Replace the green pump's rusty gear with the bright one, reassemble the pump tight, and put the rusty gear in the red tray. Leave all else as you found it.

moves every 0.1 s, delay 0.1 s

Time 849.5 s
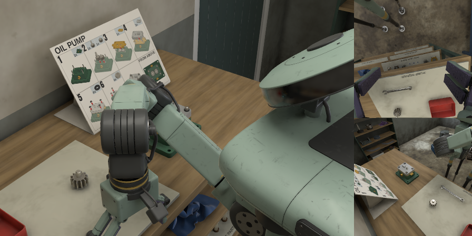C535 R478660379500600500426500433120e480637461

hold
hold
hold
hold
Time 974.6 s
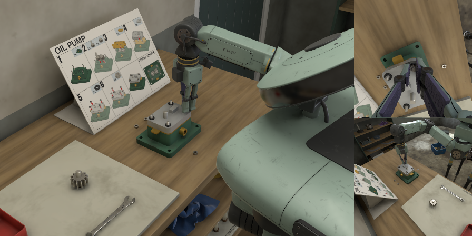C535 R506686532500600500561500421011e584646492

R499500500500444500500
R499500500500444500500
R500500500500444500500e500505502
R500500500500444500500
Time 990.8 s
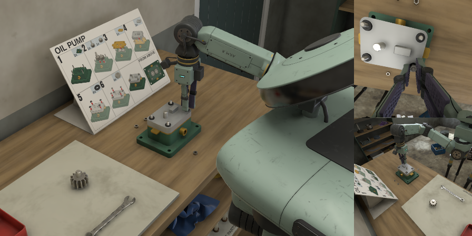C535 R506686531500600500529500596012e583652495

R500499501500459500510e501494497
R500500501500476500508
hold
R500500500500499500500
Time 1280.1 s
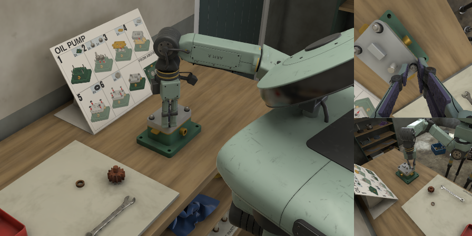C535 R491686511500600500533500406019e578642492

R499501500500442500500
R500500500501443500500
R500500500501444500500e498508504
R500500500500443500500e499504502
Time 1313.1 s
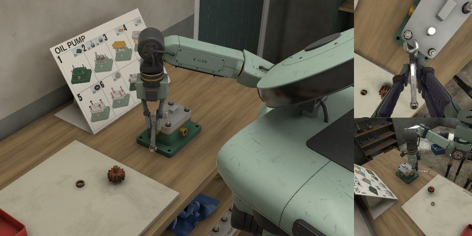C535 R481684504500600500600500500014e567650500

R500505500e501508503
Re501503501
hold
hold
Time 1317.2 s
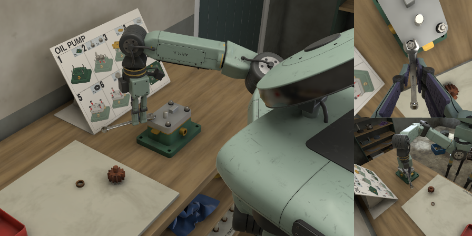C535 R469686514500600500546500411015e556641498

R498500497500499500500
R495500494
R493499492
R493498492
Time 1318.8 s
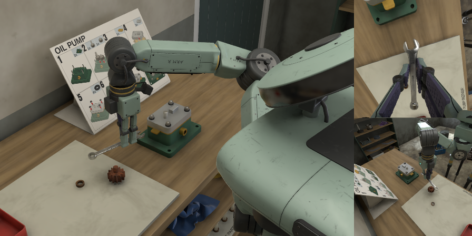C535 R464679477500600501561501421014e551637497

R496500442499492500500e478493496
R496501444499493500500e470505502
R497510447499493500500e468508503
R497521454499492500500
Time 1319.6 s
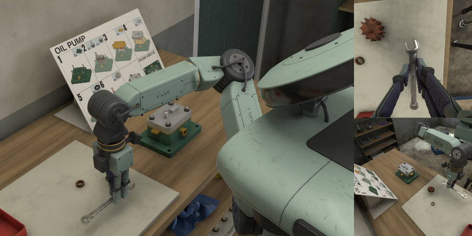C535 R461695442500600500577500436015e533638497

R500526500
R500517500
R500508500
R500502501500499500500
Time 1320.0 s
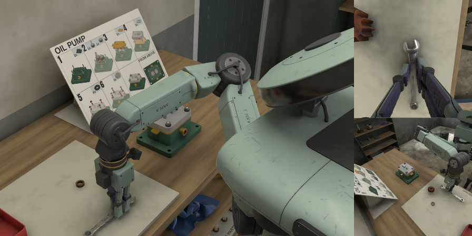C535 R461705442500600500578500437014e532642498

hold
R500500500500500500500
R500500500500500500513
hold
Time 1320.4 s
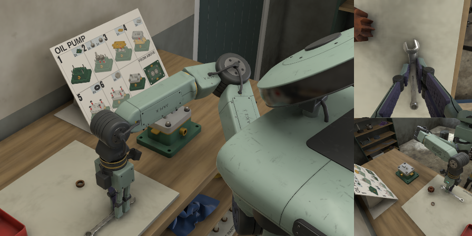C535 R461706442500600500578500437014e532642499

hold
hold
hold
hold
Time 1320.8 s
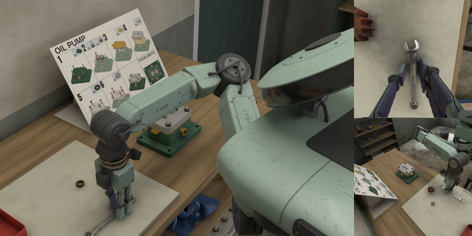C535 R461706442500600500578500438028e532642499

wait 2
R500494500
R500487500
R500478501500498500500
R500471503500494500500
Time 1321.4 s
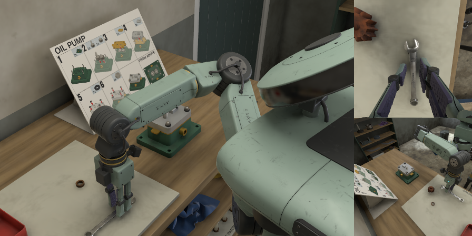C535 R461702442500600500578500438028e532641498

R498466512500491500500e504499500
R496468523500491500500e506504503
R494479537500490500500e508510506
R493492545500489500500e509515508
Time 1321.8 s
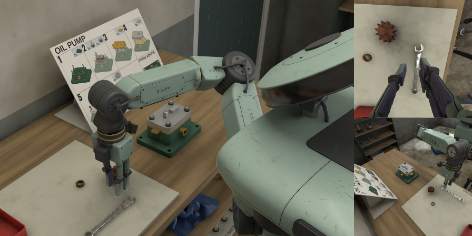C535 R460688449500600500585500448028e534640498

R492500546500490500500e508517509
R493502541501491500500
R495504531501493500500
R497507521501495500500
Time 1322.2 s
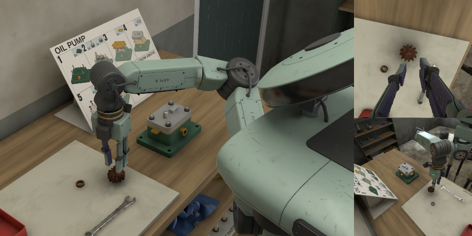C535 R457688467500600500592500461028e538647502

R499506510
hold
hold
hold
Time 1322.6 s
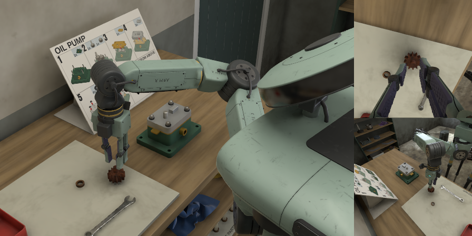C535 R457690471500600500593500463028e539649503

hold
R499509500
R499518500
R499519500
R500516500
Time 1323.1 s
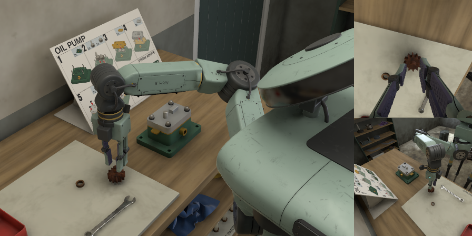C535 R457693471500600500593500463028e539650503

R500509500
hold
hold
R500499500500500500473
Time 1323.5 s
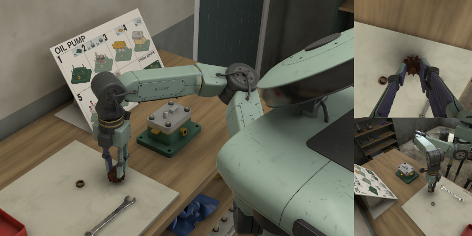C535 R456697471500600500593500463028e539652504

hold
R500500500
hold
hold
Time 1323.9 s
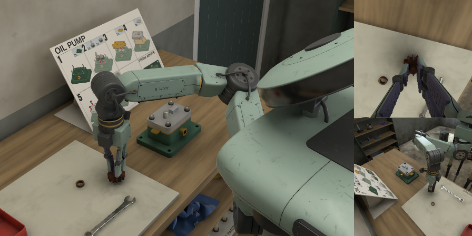C535 R456697471500600500593500463013e539652504

hold
hold
hold
hold
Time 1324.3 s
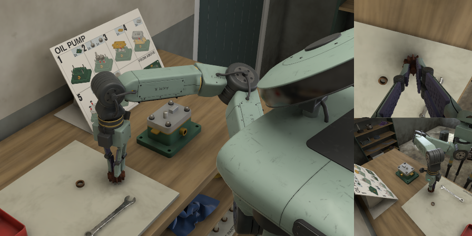C535 R456697471500600500593500463012e539652504

hold
R500493500
R500485500
R498474498
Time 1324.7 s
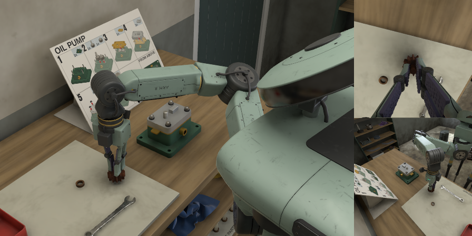C535 R456696471500600500593500463012e539651504

R495468495e491488494
R487470488
R477475480
R467485472
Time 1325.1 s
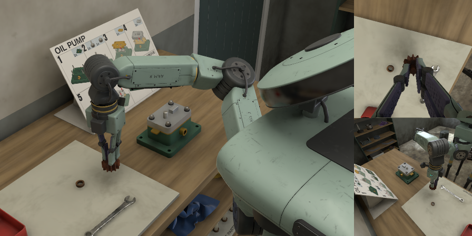C535 R453684467500600500593500463012e535646501

R462494467
R460499465
R460500465e455497481
R460500464
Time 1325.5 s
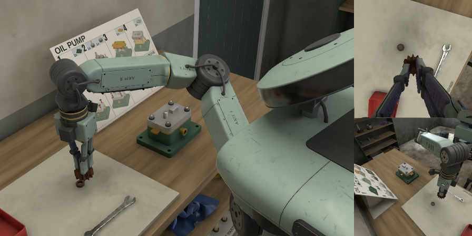C535 R436681454501600500593499463012e517641494

R460500465
R459500464
R460500465
R460499465
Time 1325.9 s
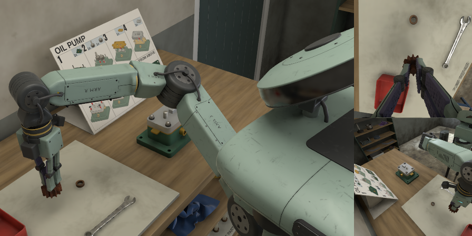C535 R419681439501600500593499463012e498640483

R459499465
R460500466
R461500466
R465500469
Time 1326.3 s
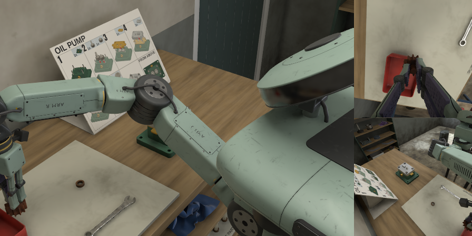C535 R402681424501600500593499463012e481641467

R470501473
R476505480
R483508487
R491506493
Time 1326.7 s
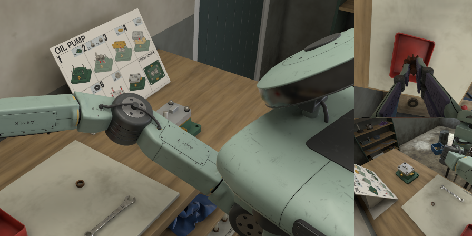C535 R390683413501600500593499463012e470644451

R497502498
hold
hold
R500508500
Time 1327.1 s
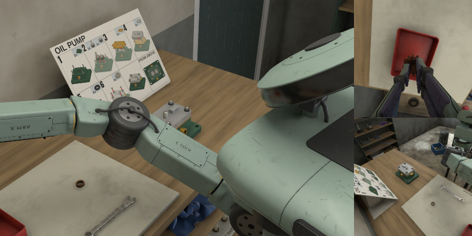C535 R389684412500600500593500463012e469645449

R500517500
R500523501
R500522500
R501519500
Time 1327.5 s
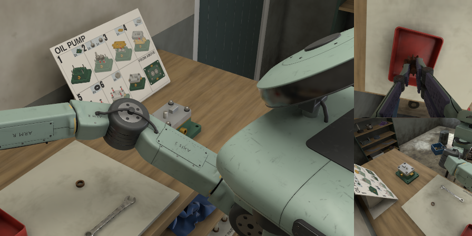C535 R389691412500600500593500463012e468647451

R500514500
R500507500
hold
hold
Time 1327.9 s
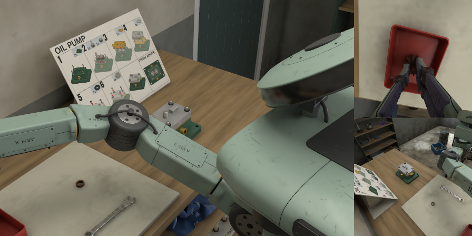C535 R389696412500600500593500463012e468650453

R500500500500500500522
hold
hold
hold
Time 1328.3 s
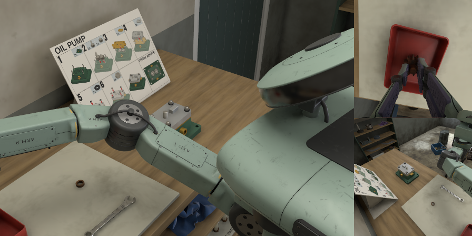C535 R389696412500600500593500463023e468650453

hold
hold
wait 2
R500493500
R500485500
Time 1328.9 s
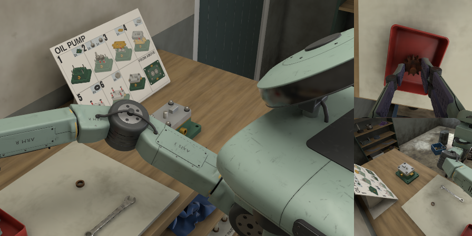C535 R389696412500600500593500463034e468650453

R500479500
R500476500500500500540
R500473500500500500540
R501470499500500500540
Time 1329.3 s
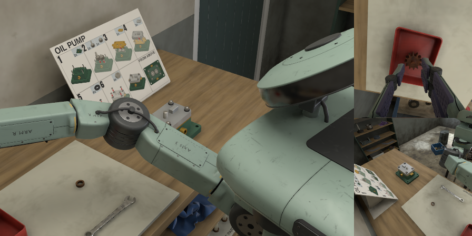C535 R389687412500600500593500463038e469647451

R506467499500500500540
R512468500
R523474499
R534483498e518488525
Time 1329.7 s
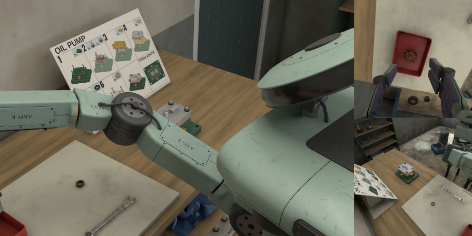C535 R392674412500600500593500463070e470641447

R537493499
R534498499
R527500498
R521501498
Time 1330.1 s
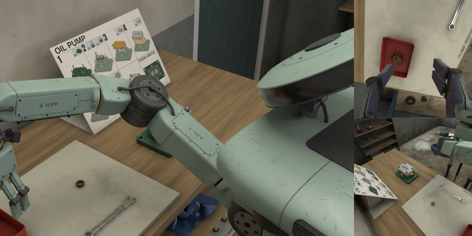C535 R407671411499600500593501463081e478636458

R512501499
hold
hold
hold
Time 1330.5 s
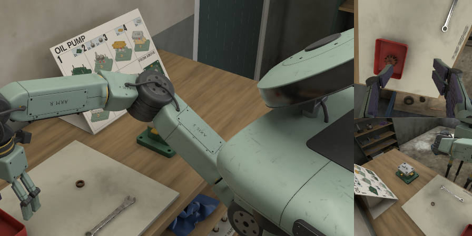C535 R411671411500600500593500463081e482635462

hold
hold
hold
hold
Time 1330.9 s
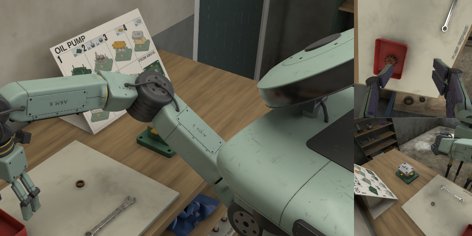C535 R411671411500600500593500463081e481635462

hold
hold
hold
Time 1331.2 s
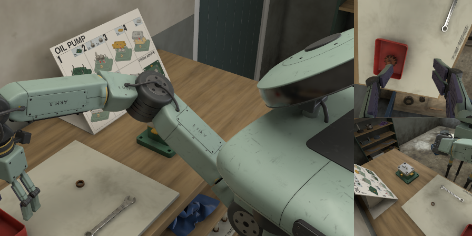C535 R411671411500600500593500463081e481635462

hold
hold
hold
hold
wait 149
done
